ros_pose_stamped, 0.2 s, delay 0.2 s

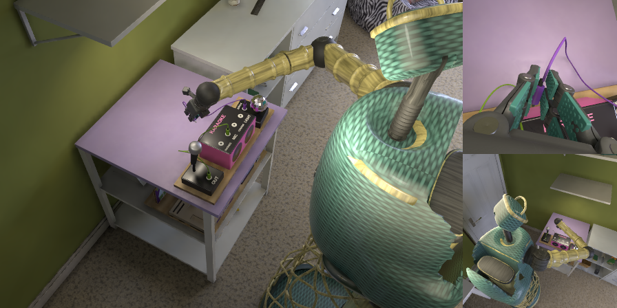R 793 -199 204, 47 -17 -86, -35 -94 -1, 13. Base. Camera 51 759 1496, 31 -53 -79, -85 -52 2
pose: {position: {x: 0.7933, y: -0.1988, z: 0.2044}, orientation: {x: 0.950, y: -0.174, z: 0.256, w: 0.042}}
gripper: {position: 0.0131}
base: {forward: 0.0000, left: 0.0000, turn_left: 0.000}

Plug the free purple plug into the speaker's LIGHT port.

pose: {position: {x: 0.7260, y: -0.2677, z: 0.2409}, orientation: {x: 0.883, y: -0.137, z: 0.444, w: 0.069}}
gripper: {position: 0.0000}
base: {forward: -0.0001, left: 0.0000, turn_left: 0.000}
